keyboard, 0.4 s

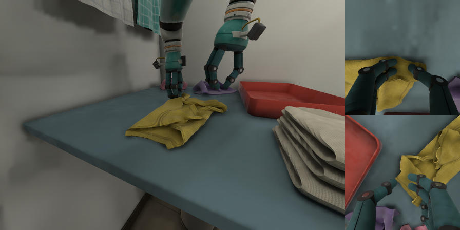R 144 47 351, -8 100 3, -96 -7 -27, 22, tips 0 -20 145, 12 19 147, -12 19 146. L 18 103 439, 10 99 -4, 41 -1 91, 22, tips 0 20 145, 12 -19 147, -12 -19 147. Base. Head 17 23. Camera 124, 0 39 92, 100 0 0

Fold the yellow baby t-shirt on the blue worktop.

R> d1 f17 w2 k2 e13 x1 L> thumb 0 0 1
